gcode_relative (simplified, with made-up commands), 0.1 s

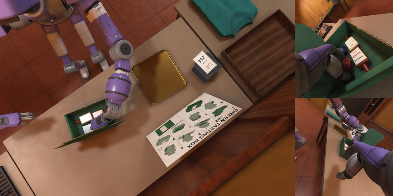R 461 -301 137, 3 17 -98, 20 96 17, 58, tips 15 11 124, 24 83 126, 6 83 125, -10 40 66. L 623 25 26, 17 0 -99, 0 100 0, 51, tips 15 -15 124, 24 -81 125, 7 -80 125, -10 -43 56. Base. Camera 747 243 1179, -14 6 -99, 38 92 0

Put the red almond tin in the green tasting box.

T1 G91 G1 X0.0 Y0.0 Z0.0 A0.0 B0.0 C0.0 S58.0
T2 G91 G1 X0.9 Y0.5 Z-1.5 A0.0 B0.0 C0.0 S36.2
